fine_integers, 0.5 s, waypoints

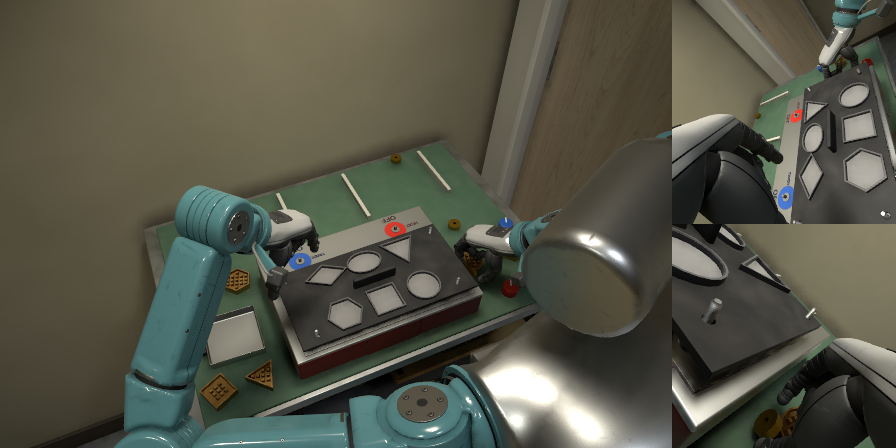R 427 -58 858, 8 10 -99, 95 30 11, 23, tips 15 21 124, 16 73 125, 6 44 74. L 421 290 1046, 0 0 -100, -57 82 0, 62, tips 15 6 124, 15 -99 126, 6 -44 74. Base. Camera -77 405 1683, 64 -24 -73, -38 -92 -3
42668,-5762,85785,18423,25276,2004,2291,1508,2063,12419,1561,7330,12484,642,4378,7407,42138,28973,104582,-9370,29975,-72,6232,1511,581,12444,1528,-9923,12568,636,-4378,7391,0,0,0

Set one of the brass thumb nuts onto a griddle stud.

42660,-5714,84802,18422,25273,2019,2346,1513,2053,12454,1561,7336,12482,641,4376,7415,42132,28980,104592,-9370,29973,-74,6189,1518,579,12447,1552,-9893,12574,637,-4379,7404,1,5,2
